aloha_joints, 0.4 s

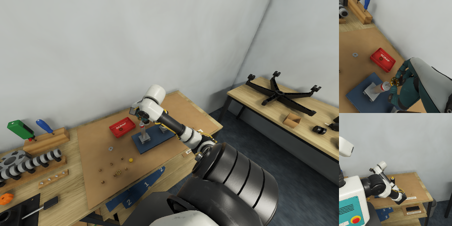R joints 12 38 128 33 -94 22, 451 -331 222, 1 0 -100, 100 0 1, 11, tips 18 28 107, 18 64 108, 7 45 64, -10 43 56, -21 41 52. Torso joints 336. Base. Head -51 42. Camera 62 -71 701, 43 -57 -69, -78 -62 3
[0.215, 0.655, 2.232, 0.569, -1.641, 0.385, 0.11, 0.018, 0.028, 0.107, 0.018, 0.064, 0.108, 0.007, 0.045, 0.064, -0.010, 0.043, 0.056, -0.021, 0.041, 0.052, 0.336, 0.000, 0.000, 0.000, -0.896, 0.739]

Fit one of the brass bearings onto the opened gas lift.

[0.198, 0.669, 2.233, 0.578, -1.623, 0.393, 0.00, 0.018, 0.030, 0.105, 0.018, 0.058, 0.105, 0.007, 0.044, 0.064, -0.010, 0.042, 0.057, -0.021, 0.040, 0.052, 0.336, 0.000, 0.000, 0.000, -0.896, 0.739]
